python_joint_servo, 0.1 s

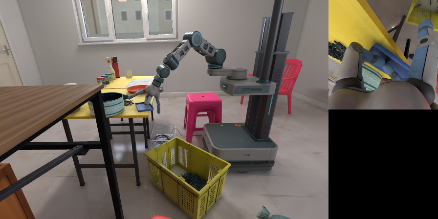R joints 7 -41 55 81 14 14 -71, 748 241 620, 52 7 -85, -14 99 0, 0, tips 0 -8 128, 111 0 148, 0 10 128, -111 0 148. Torso joints 393. Camera 572 1282 997, 4 -93 -36, -100 -3 -3
arm.servo_j([0.123, -0.721, 0.965, 1.420, 0.243, 0.247, -1.237])
arm.gripper.move(0.000)
arm.move_thumb(0.000, -0.008, 0.128)
arm.move_index(0.111, 0.000, 0.148)
arm.move_middle(0.000, 0.010, 0.128)
arm.move_ring(-0.111, 0.000, 0.148)
torso.move(0.393)

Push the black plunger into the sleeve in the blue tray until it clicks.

arm.servo_j([0.078, -0.629, 0.996, 1.300, 0.185, 0.444, -1.275])
arm.move_thumb(0.000, -0.007, 0.127)
arm.move_middle(0.000, 0.008, 0.126)
